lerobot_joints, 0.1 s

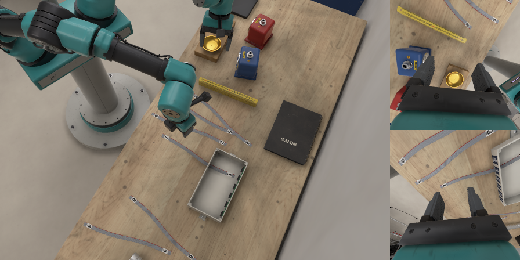R joints -28 60 58 -15 71 -62, 738 64 137, -1 6 -100, 99 11 0, 50. L joints 4 19 106 -2 41 -56, 580 338 172, 24 -30 -92, -77 -64 1, 80. Camera 1109 -176 1144, -30 24 -92, 63 78 0
{"right_j1.pos": -28.0, "right_j2.pos": 59.9, "right_j3.pos": 58.4, "right_j4.pos": -15.0, "right_j5.pos": 70.8, "right_j6.pos": -62.1, "right_grip.pos": 54, "left_j1.pos": 3.9, "left_j2.pos": 19.4, "left_j3.pos": 106.0, "left_j4.pos": -1.6, "left_j5.pos": 40.7, "left_j6.pos": -55.7, "left_grip.pos": 85}

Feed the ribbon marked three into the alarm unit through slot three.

{"right_j1.pos": -28.8, "right_j2.pos": 57.9, "right_j3.pos": 63.0, "right_j4.pos": -15.3, "right_j5.pos": 70.0, "right_j6.pos": -82.8, "right_grip.pos": 54, "left_j1.pos": 3.9, "left_j2.pos": 19.4, "left_j3.pos": 106.0, "left_j4.pos": -1.7, "left_j5.pos": 40.6, "left_j6.pos": -55.6, "left_grip.pos": 85}
